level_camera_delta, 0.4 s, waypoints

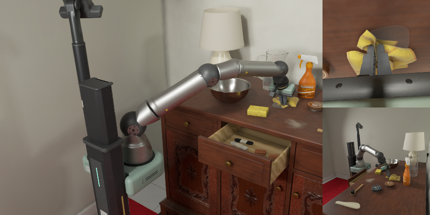R 564 717 1580, 27 90 33, -78 0 62, 3. Base. Camera 896, -3 41 91, 100 6 0

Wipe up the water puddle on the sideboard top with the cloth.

R506500488500500500502 B500500500
